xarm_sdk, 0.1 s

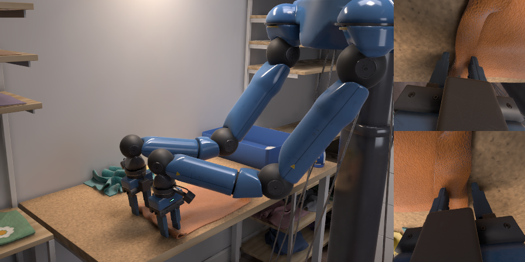R 577 -167 18, -13 -7 -99, 84 52 -15, 44. L 509 -7 17, -13 -8 -99, -85 -51 16, 38. Base. Camera 702 1081 615, -23 -94 -26, -97 24 1
right.set_servo_cartesian([577.3, -167.3, 17.7, -171.5, -0.2, 121.4])
right.set_gripper_position(397)
left.set_servo_cartesian([509.5, -7.2, 17.0, 171.0, -0.2, -58.8])
left.set_gripper_position(342)
base.move(0.0, 0.0, 0.0)

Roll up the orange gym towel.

right.set_servo_cartesian([579.9, -166.2, 17.3, -170.2, -0.2, 121.1])
right.set_gripper_position(297)
left.set_servo_cartesian([508.8, -7.9, 16.6, 169.5, -0.1, -58.8])
left.set_gripper_position(243)
